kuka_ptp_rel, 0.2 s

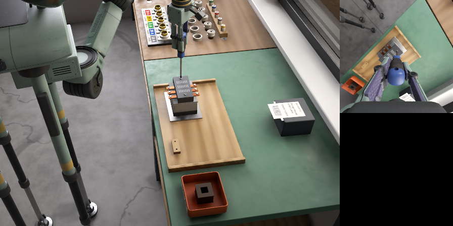R joints -58 115 52 104 53 115 -13, 583 -19 271, 0 0 -100, 78 63 0, 31. Torso joints 601. Base. Camera 219 -1094 1012, 20 69 -69, 96 -30 -1

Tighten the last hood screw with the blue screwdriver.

PTP_REL {A1 -0.12, A2 -0.24, A3 -0.35, A4 0.24, A5 0.00, A6 0.15, A7 25.47}
GRIP(21.6)
